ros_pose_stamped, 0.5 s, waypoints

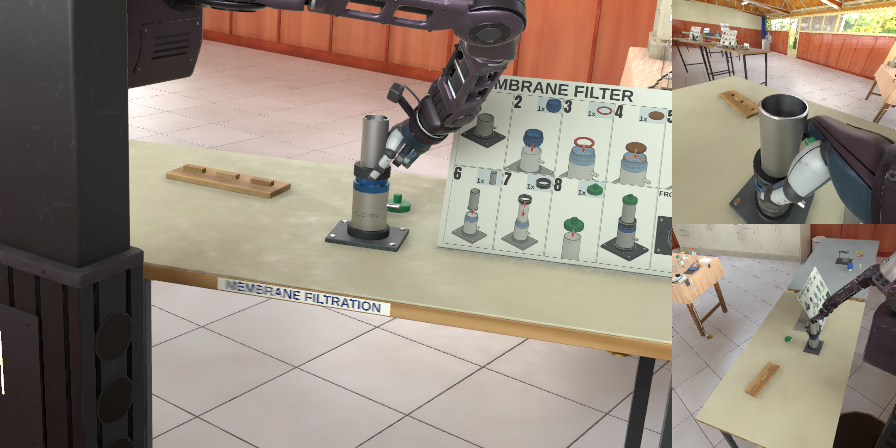R 474 -148 918, -28 50 -82, 87 49 0, 54, tips 13 5 105, 20 72 106, 6 72 105, -8 34 53, -18 33 48. Base. Camera -883 -878 1342, 82 48 -32, 52 -85 5
pose: {position: {x: 0.4736, y: -0.1479, z: 0.9184}, orientation: {x: -0.483, y: -0.824, z: -0.150, w: 0.258}}
gripper: {position: 0.0541}
thumb: {thumb_x: 0.0128, thumb_y: 0.0052, thumb_z: 0.1048}
index: {index_x: 0.0199, index_y: 0.0719, index_z: 0.1056}
middle: {middle_x: 0.0059, middle_y: 0.0718, middle_z: 0.1054}
ring: {ring_x: -0.0079, ring_y: 0.0343, ring_z: 0.0532}
little: {little_x: -0.0179, little_y: 0.0330, little_z: 0.0483}
base: {forward: 0.0000, left: 0.0000, turn_left: 0.000}

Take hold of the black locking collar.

pose: {position: {x: 0.4710, y: -0.1479, z: 0.9189}, orientation: {x: -0.799, y: -0.521, z: -0.251, w: 0.163}}
gripper: {position: 0.0387}
thumb: {thumb_x: 0.0141, thumb_y: 0.0192, thumb_z: 0.1048}
index: {index_x: 0.0199, index_y: 0.0649, index_z: 0.1056}
middle: {middle_x: 0.0048, middle_y: 0.0640, middle_z: 0.1044}
ring: {ring_x: -0.0081, ring_y: 0.0343, ring_z: 0.0500}
little: {little_x: -0.0174, little_y: 0.0331, little_z: 0.0451}
